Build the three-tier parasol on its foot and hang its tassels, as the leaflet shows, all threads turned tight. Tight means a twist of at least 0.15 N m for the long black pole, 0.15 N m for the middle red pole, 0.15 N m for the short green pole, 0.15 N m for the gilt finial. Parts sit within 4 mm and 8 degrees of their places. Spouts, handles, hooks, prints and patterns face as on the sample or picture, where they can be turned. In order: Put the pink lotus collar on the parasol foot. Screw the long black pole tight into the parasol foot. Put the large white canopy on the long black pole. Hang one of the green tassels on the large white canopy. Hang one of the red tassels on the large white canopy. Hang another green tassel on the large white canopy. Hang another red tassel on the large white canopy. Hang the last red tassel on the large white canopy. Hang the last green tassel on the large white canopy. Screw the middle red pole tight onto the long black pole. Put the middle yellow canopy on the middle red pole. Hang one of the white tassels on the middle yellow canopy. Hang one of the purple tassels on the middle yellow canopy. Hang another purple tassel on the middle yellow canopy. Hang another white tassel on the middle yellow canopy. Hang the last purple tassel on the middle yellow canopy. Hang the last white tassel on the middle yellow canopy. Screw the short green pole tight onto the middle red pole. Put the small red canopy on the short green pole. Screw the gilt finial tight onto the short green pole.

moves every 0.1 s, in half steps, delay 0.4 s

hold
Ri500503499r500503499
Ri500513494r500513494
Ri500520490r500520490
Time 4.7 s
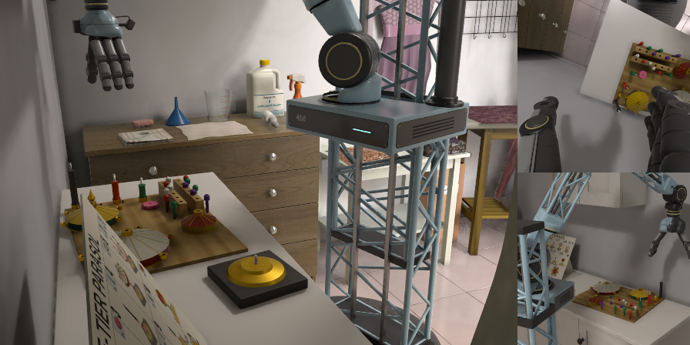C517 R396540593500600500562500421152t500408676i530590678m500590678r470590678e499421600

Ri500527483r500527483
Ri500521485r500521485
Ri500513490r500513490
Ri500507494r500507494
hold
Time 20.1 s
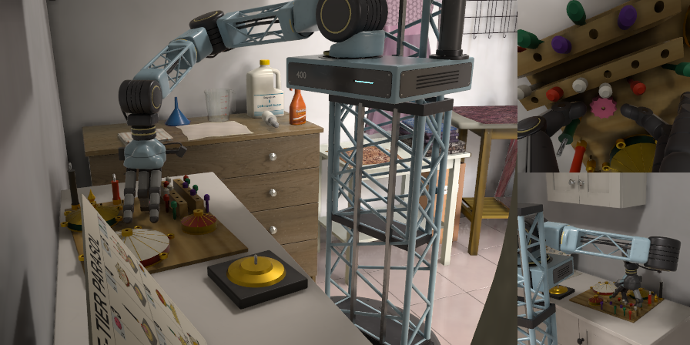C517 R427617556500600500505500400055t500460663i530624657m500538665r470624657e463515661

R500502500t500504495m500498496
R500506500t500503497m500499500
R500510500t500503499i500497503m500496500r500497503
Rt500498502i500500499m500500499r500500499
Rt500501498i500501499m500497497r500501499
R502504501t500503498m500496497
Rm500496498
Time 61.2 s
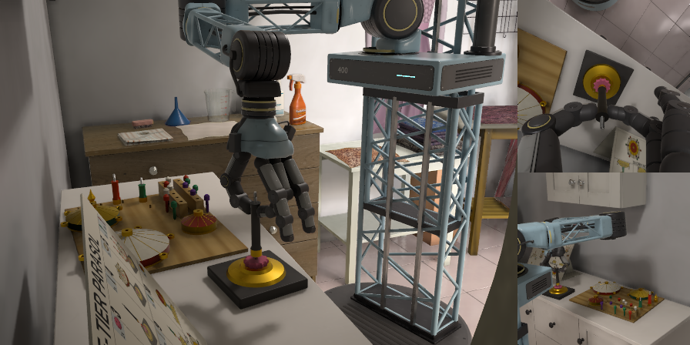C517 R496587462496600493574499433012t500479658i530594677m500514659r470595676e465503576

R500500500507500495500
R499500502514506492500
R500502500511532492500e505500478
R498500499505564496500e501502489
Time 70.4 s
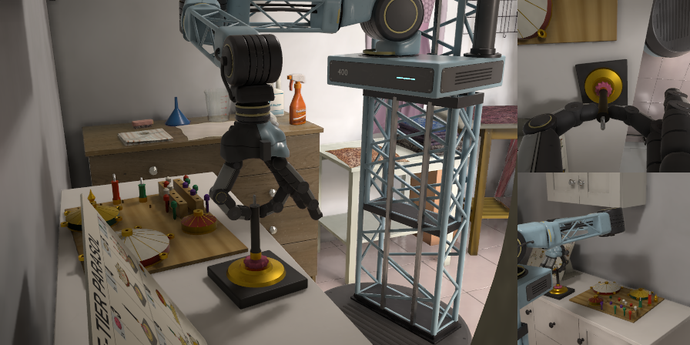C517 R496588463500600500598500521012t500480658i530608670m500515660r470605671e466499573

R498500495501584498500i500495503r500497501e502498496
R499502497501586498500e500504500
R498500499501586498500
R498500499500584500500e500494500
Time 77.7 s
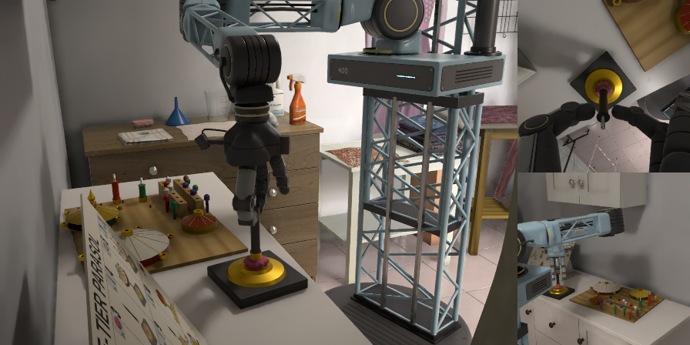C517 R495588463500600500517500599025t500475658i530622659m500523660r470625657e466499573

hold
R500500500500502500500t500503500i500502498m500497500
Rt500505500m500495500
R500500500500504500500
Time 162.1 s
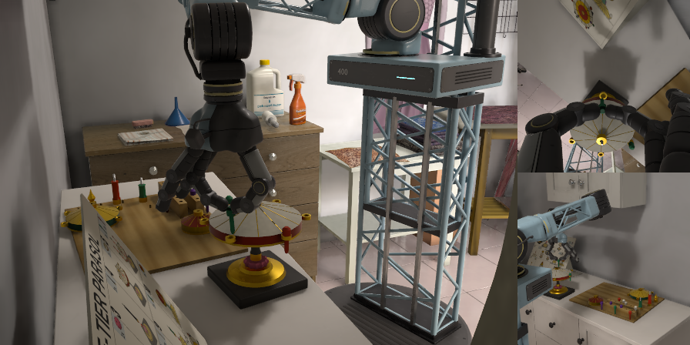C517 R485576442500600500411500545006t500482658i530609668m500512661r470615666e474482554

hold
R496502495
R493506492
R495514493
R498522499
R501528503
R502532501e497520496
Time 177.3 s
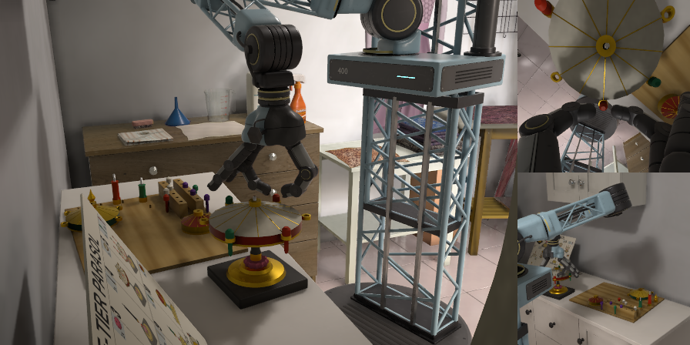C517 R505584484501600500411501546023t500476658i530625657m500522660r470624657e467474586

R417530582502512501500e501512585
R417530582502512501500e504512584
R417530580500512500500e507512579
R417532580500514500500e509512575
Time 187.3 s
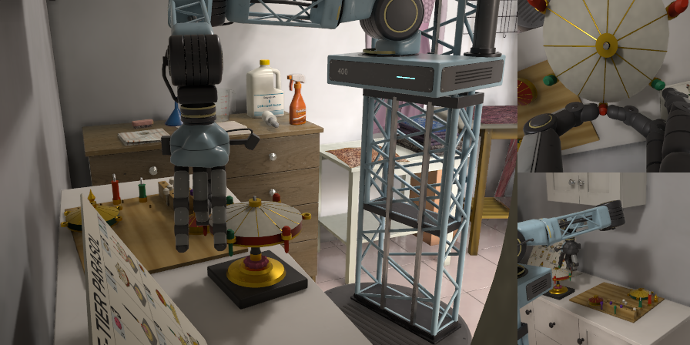C517 R473588461500600501505501400010t500481657i530605671m500515660r470606671e466492573

hold
Rt500501500m500498500
R500500500500498500500t500500499m500499500
R500500500500500500500t500499500m500501500
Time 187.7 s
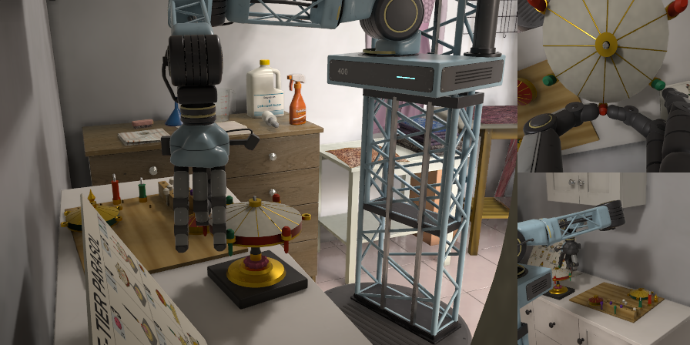C517 R473588461500600500505500400010t500481657i530605671m500515660r470606671e466492573

Rt500499500
Rt500499500m500501499
Rt500498500m500501499
Rt500494500i500501499m500506499r500501499
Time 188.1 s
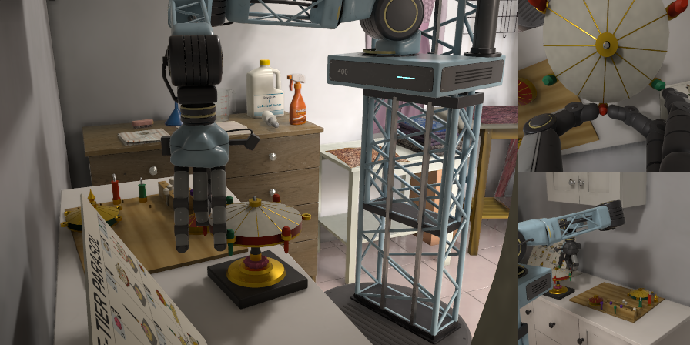C517 R473588461500600500506500400011t500481657i530605671m500515660r470606671e466492573

Rt500495500i500510493m500506500r500510494
Rt500498501i500515490r500513491
Ri500513491r500513490
R500490500i500510493r500509493
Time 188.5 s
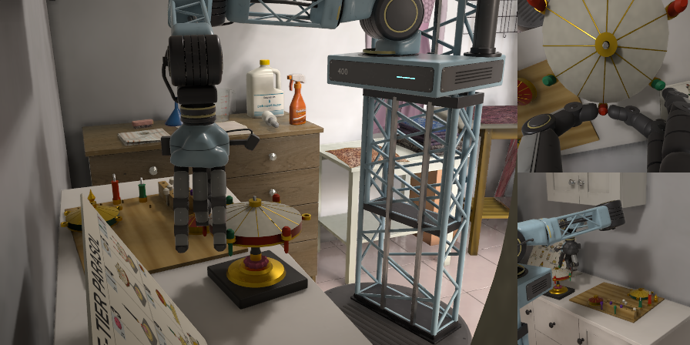C517 R473588461500600500505500400017t500478657i530605671m500518659r470606671e466492573

R500474500i500506495r500506495
R498460517500504500500r500503497e497478521
R493454546500512500500e493472546
R487462577500520500500i500501499r500505496e489468578
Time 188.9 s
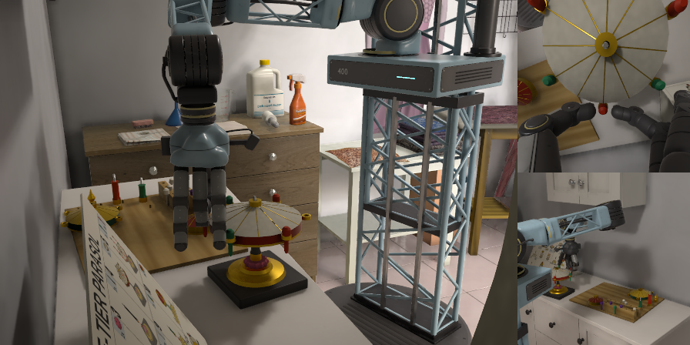C517 R473588461500600500505500400023t500476658i530619662m500522660r470619661e466492573

R483476598500524500500r500505496e489472596
R483490607500524500500i500502498e491478604
R482496609501526498500e495480605
R482504609501526498500e499486602
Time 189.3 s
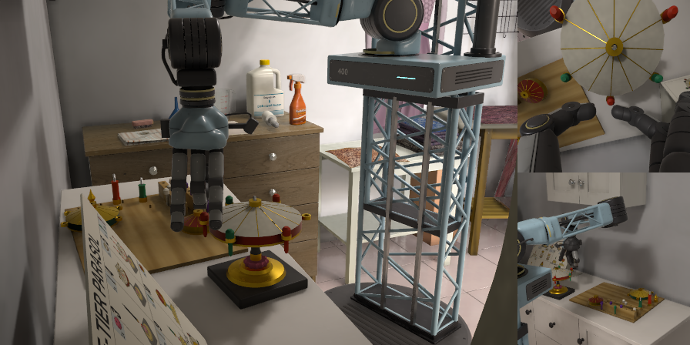C517 R472580467500600500500500400023t500476658i530623658m500522660r470620661e466488577

R483516607501526498500e502496597
R484528605501524498500e505500596
R484534605501524498500e508502593
R482534604503526499500e511506593
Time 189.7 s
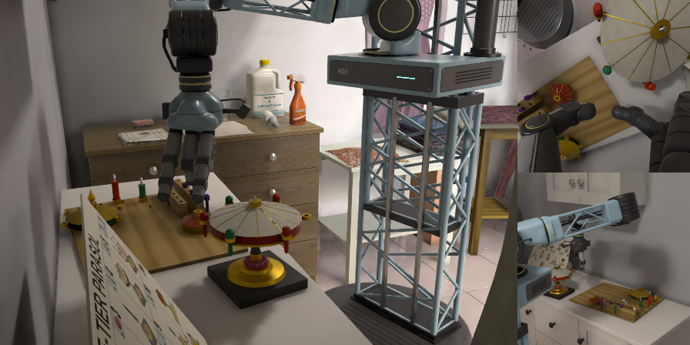C517 R468578488499600500482500402023t500476658i530623659m500522660r470624657e464483598

R482534604503526499500e515506590
R483532602500526500500e519504590
R484532605500524500500e523502595
R485532603500524500500e526506587
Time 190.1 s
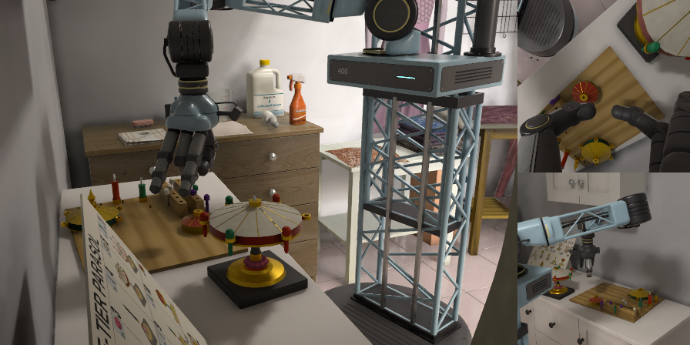C517 R465584509500600500465500406023t500476658i530623659m500522660r470625657e465482618

R482534604501524498500e529506589
R483534602501526498500e532508588
R484532605500526500500e535510585
R486534602502522501500e537508579
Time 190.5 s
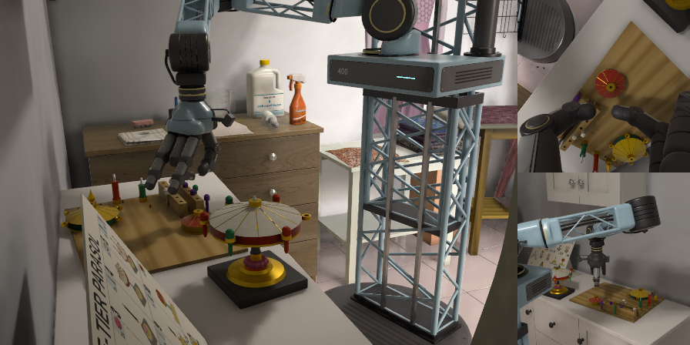C517 R461590531500600500449500414023t500476658i530623659m500522660r470625657e469483637

R485532594502520501500e535508569
R489532571500516500500
R493532542500512500500
R498528517
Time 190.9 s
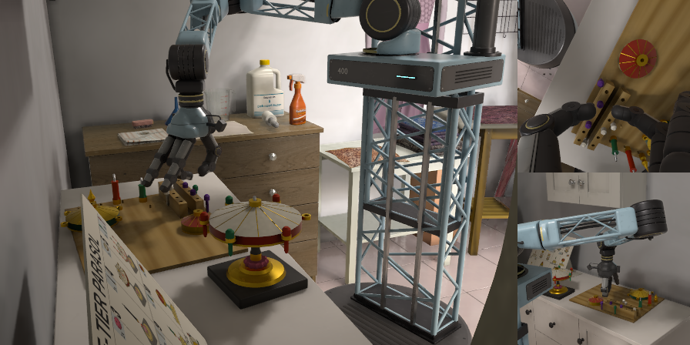C517 R458597552500600500435500424023t500476658i530623659m500522660r470625657e475485655

hold
hold
hold
hold
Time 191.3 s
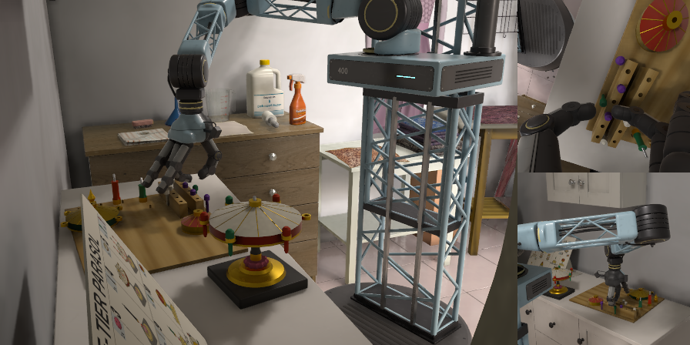C517 R456604565500600500427500432023t500476658i530623659m500522660r470625657e481487667

R500500500
hold
hold
R500506500
R499512497
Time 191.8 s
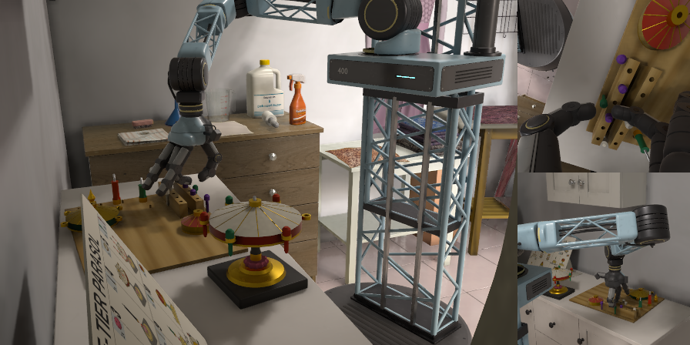C517 R456605565500600500427500432023t500476658i530623659m500522660r470625657e481487667

R499516497e496516498
R498514499
R500508500
hold
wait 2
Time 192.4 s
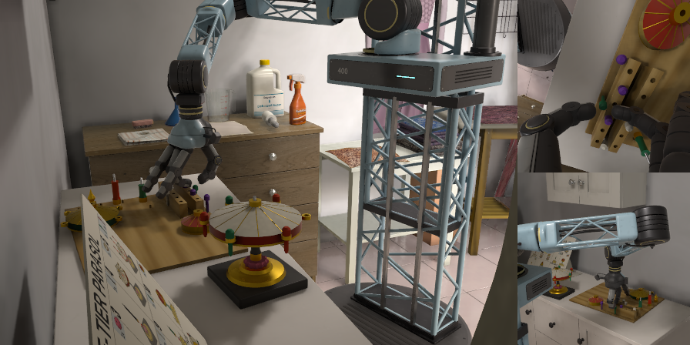C517 R456607564500600500427500432023t500476658i530623659m500522660r470625657e480489666

hold
R500502500
R500504500
R500504500
R500504500
R500504500
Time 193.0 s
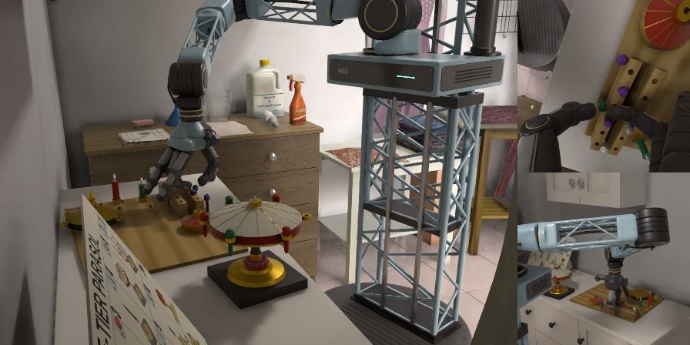C517 R456608564500600500427500432023t500476658i530623659m500522660r470625657e480490666

R500504500
R500502500
hold
hold
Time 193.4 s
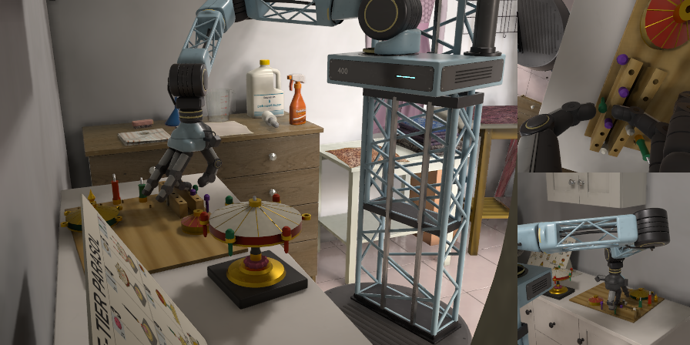C517 R456609564500600500427500432023t500476658i530623659m500522660r470625657e480490666

Rt500504500i500502498m500497501
Rt500505500m500496501
Rm500495500
Rt500504500m500495500
Rt500503500m500495500
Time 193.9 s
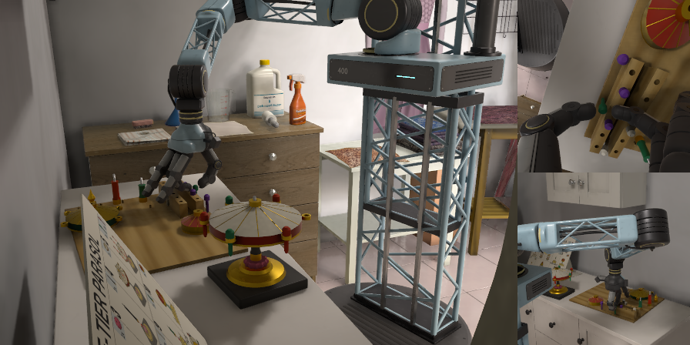C517 R456609564500600500427500432023t500476658i530623659m500522660r470625657e480491666

Rt500503499m500495500
Rt500504499m500495500
Rt500500499i500502498m500498499r500499501
Rt500501498i500498501m500497497r500496504
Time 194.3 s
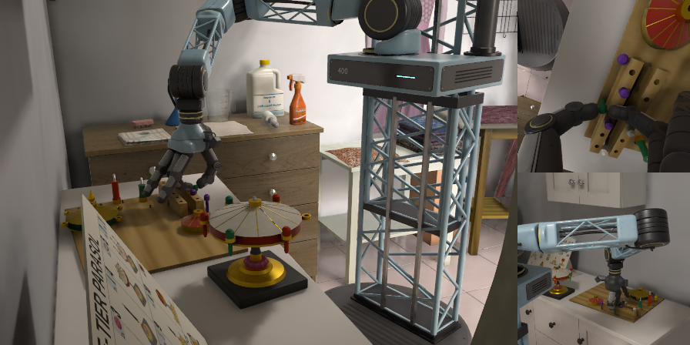C517 R456609564500600500427500432013t500481658i530622659m500517660r470625657e480490666

R502502501i500496503r500493506
Rt500503498i500496503m500496498r500493506
Rt500503499i500499501m500496499r500494505
Ri500501500r500495504
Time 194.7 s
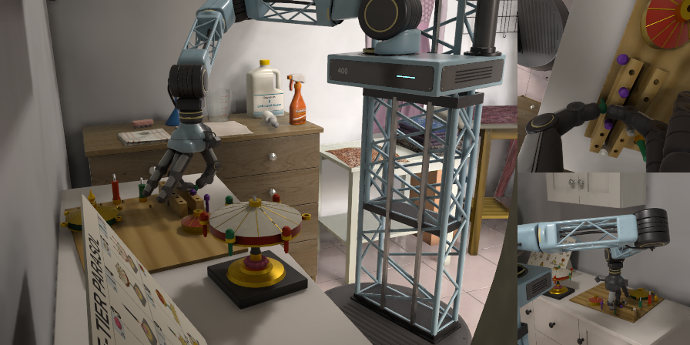C517 R456609564500600500427500432009t500482658i530622660m500515661r470625657e480490666

Rr500497502
hold
Ri500497502
R500498500i500496503r500497502
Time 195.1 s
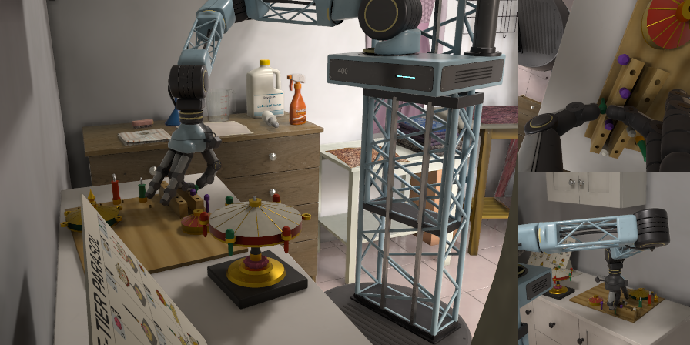C517 R456609565500600500427500432009t500482657i530613667m500514659r470617664e480490666

R500494500i500496503r500496503
R500484500
R500472500e505486503
R500454500e508478507
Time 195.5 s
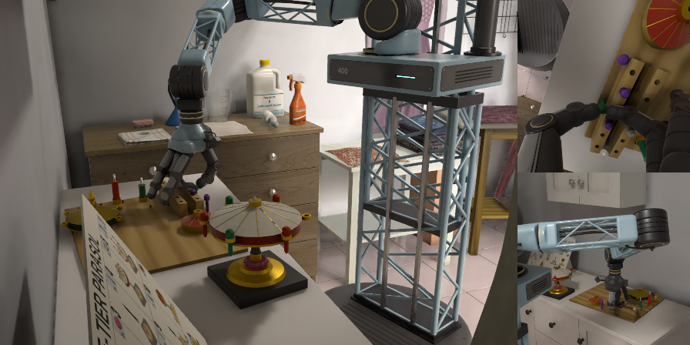C517 R456609565500600500427500432008t500482658i530613667m500514660r470614666e480490666

R503442495e509464505
R513432475500494500500e500460488
R530436453501488498500e490464472
R544446428501482498500e478470449
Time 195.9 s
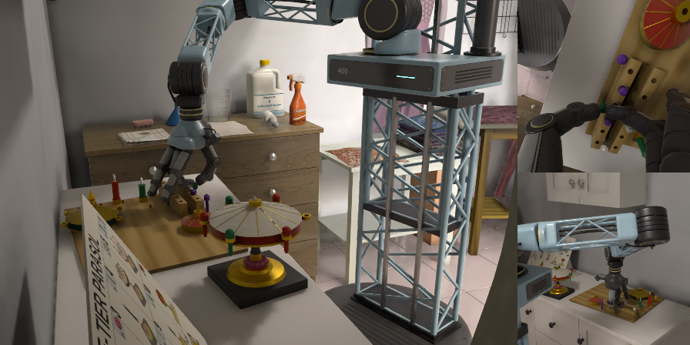C517 R456606565500600500427500431007t500483658i530610669m500513659r470610669e480488666

R556462414500480500500e470480434
R560470407500478500500e466488424
R560470407500478500500e466490420
R558470406501476498500e466494416
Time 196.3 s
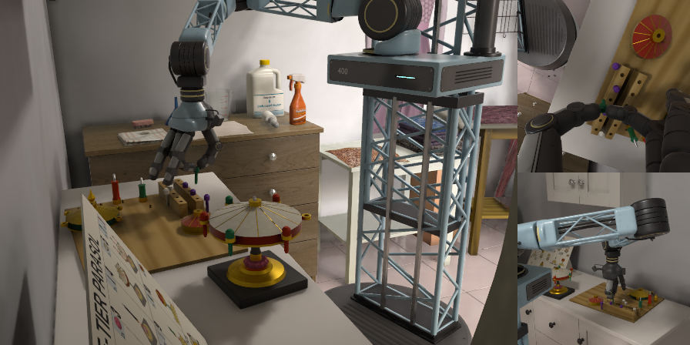C517 R458593560500600500430500429007t500483658i530610669m500513659r470610669e481481665

R558470406500476500500e470492417
R558472406498478499500e474494410
R559472409498478499500e477492408
R559470409499476497500e480492407
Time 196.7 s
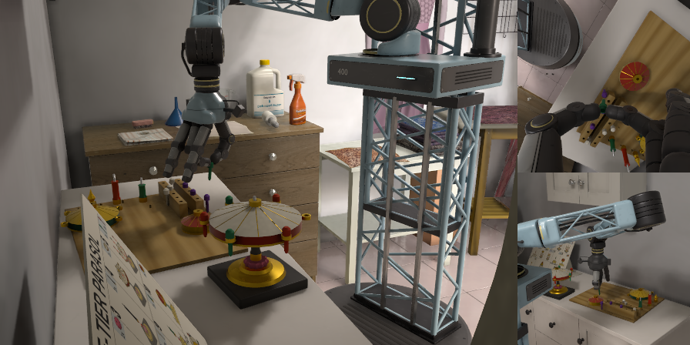C517 R470586542499600501441500419007t500483658i530610669m500513659r470610669e474478650

R557470408500476500500e483494402
R558472406500478500500e486496401
R561472405500478500500e489496398
R560474407498476499500e495496401
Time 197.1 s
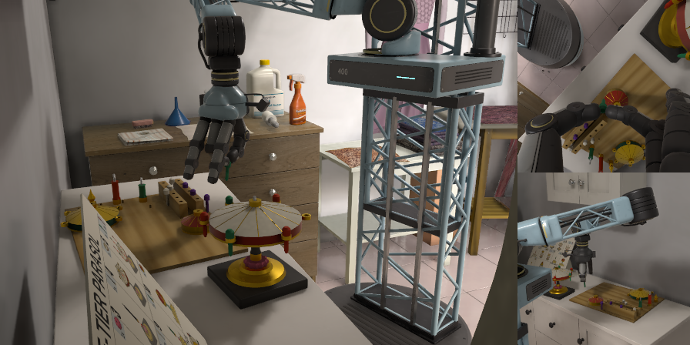C517 R482580523500600500455500411007t500483658i530610669m500513659r470610669e469476632

R559474409498476499500e499500397
R560480407498476499500e503504394
R559486405500478500500e507504392
R561498405500478500500e510512389
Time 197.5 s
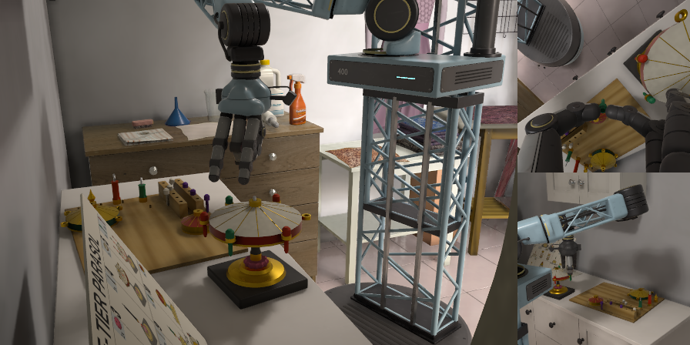C517 R494574504500600501470501404007t500483658i530610669m500513659r470610669e466474611

R560506407500478500500e513516393
R558512411498480499500e516520399
R550516420497482501500e517518414
R533524447497486501500e513524439
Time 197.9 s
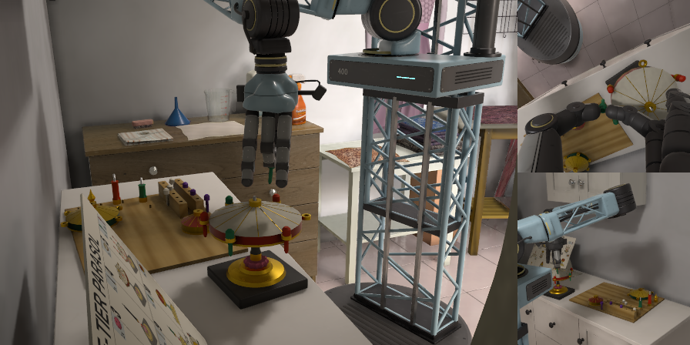C517 R506570485500600501487501401007t500483658i530610669m500513659r470610669e466474590

R515528476497492501500
R503520495498496499500
R499508502
hold
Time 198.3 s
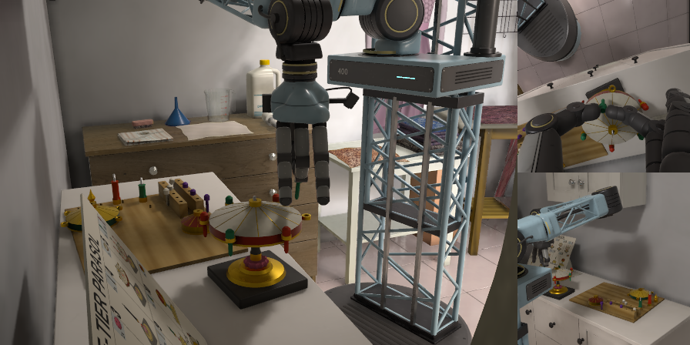C517 R517572467500600501501501400007t500483658i530610669m500513659r470610669e469478569

hold
hold
hold
hold
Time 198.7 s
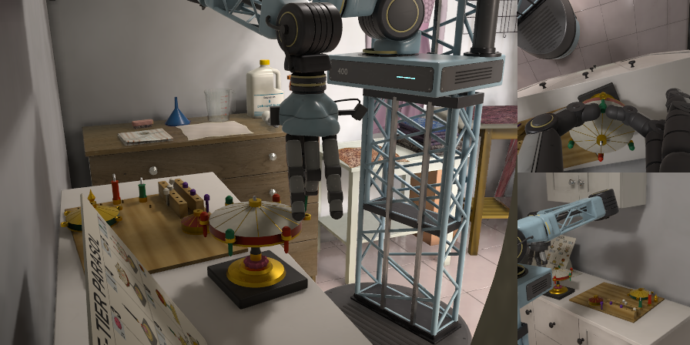C517 R519576464500600500506500400007t500483658i530610669m500513659r470610669e470481565

R504504500501500498500
R507508499500500496500
R505516498
R500522500
R499528502e498522495
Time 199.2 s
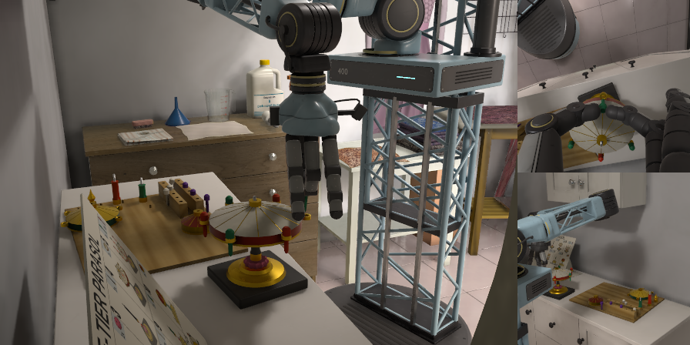C517 R519576464500600500505500400007t500483658i530610669m500513659r470610669e470481565

R497532501
R498528499
R498522499
R500512500
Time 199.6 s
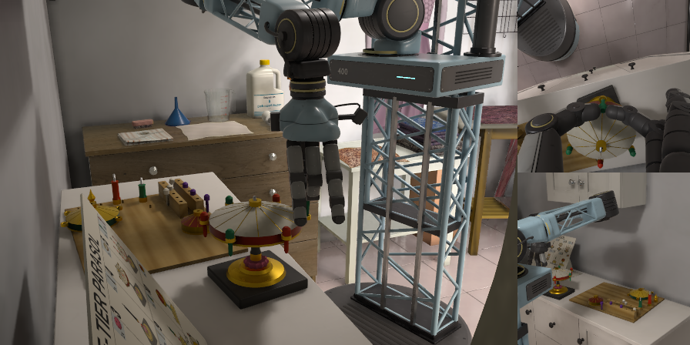C517 R520580464502600500505500400007t500483658i530610669m500513659r470610669e470484565

hold
hold
hold
Rt500501500
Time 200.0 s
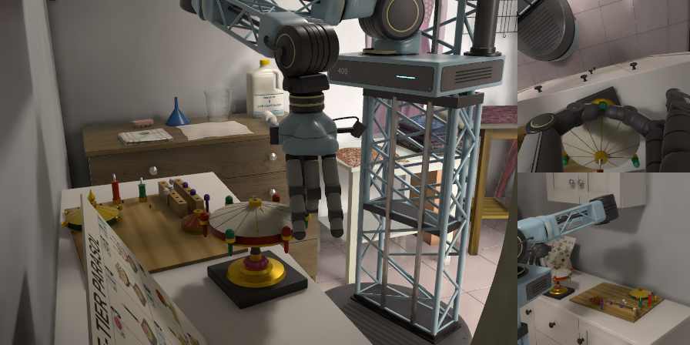C517 R519585464502600500505500400007t500483658i530610669m500513659r470610669e469486564

R500500500500498500500m500499500
Rt500499500m500501500
R500500500500502500500
Rt500498500m500502500
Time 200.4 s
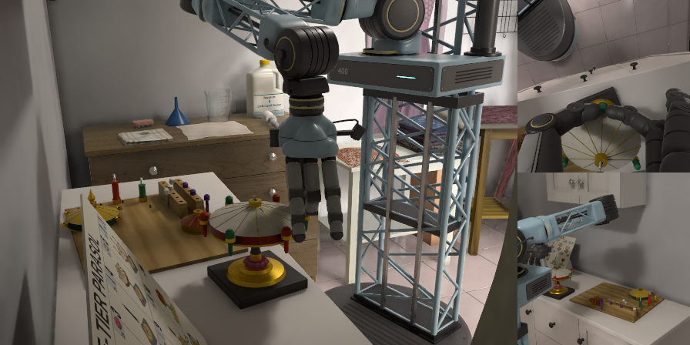C517 R519586464502600500505500400007t500483658i530610669m500513659r470610669e469487564

Rt500496500i500507495m500506500r500507495
Rt500494500i500511492m500508500r500510492
Rr500509493
Ri500506494r500508493
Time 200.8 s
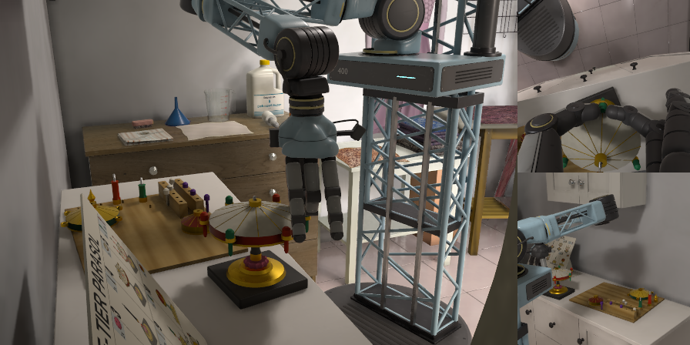C517 R519586464502600500505500400008t500482658i530610669m500514660r470610669e469487564

Rt500501500i500505496m500500501r500506495
R500494500t500497500m500503500
R500486500500500504500t500495500m500505500r500502498
R484470516500496504500i500505496e497476521
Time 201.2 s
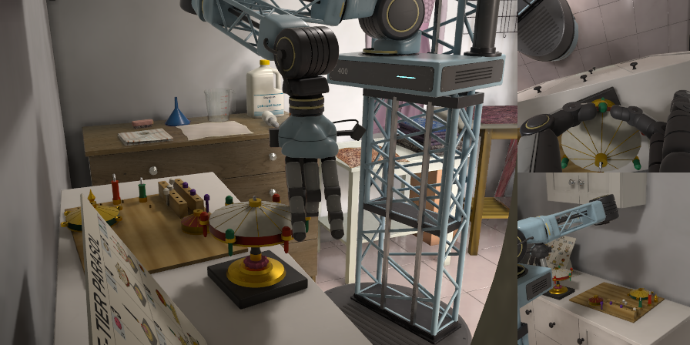C517 R519586464502600500505500400021t500477658i530619662m500521660r470619662e469487564

R459456537501492503500i500504496e489470553
R432456558500490500500r500503497e482474583
R416468570500488500500i500501499e479480600
R412482577500488500500e482490604
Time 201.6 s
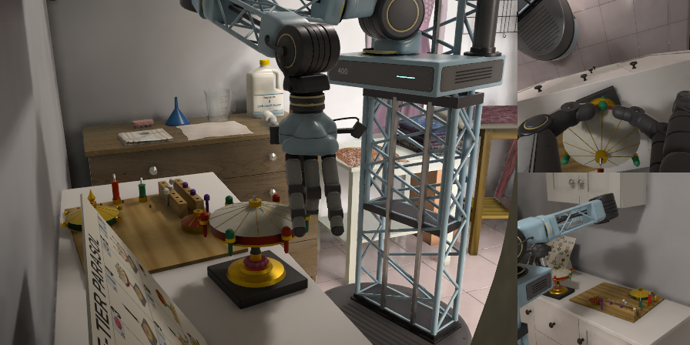C517 R519584464500600500505500400027t500474658i530621660m500525660r470623658e470485564

R411484579500488500500e487492604
R410484578502486501500e491492600
R409486578502486501500e496492600
R410496576502486501500e498498595
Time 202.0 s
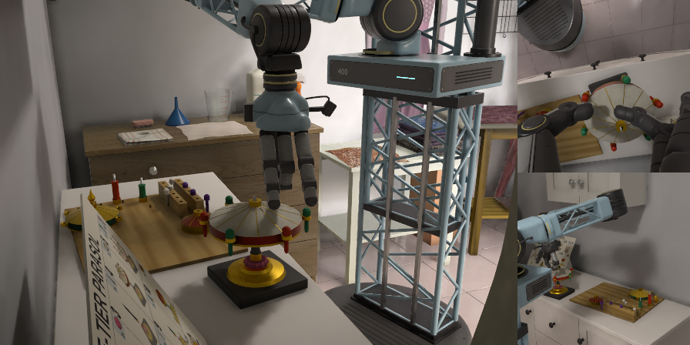C517 R505576476500600500513500401031t500472657i530625657m500526660r470622660e467480578

R410508578500488500500e502502592
R410518576500488500500r500504496e503510586
R410522576502488501500e505512583
R412522577502486501500e507516575
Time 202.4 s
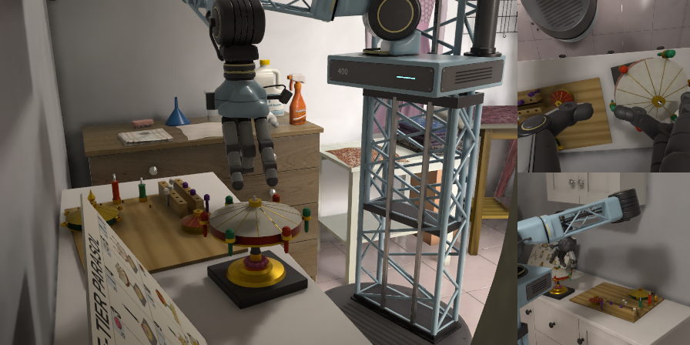C517 R487573492500600500522500403032t500471658i530625657m500526660r470622660e464479600

R410522576502486501500r500503497e509516571
R410520576501488503500e511514568
R409520578501488503500e513514568
R412520577499486502500e514514562
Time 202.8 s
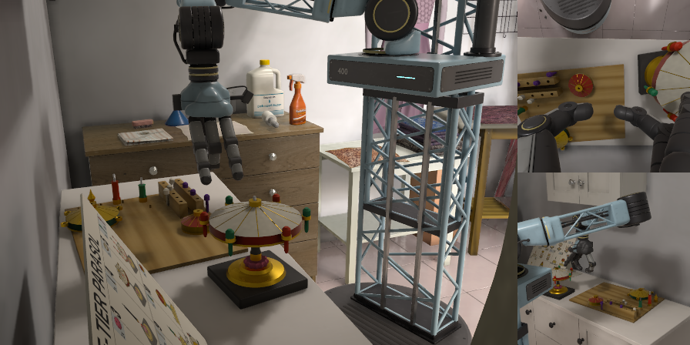C517 R469577508500600500531500405032t500471658i530625657m500526660r470622660e465481618

R412522577500486500500r500503497e514514558
R410522576502488501500e513516551
R410522576502488501500e512520545
R410520576501488503500r500503497e513518543
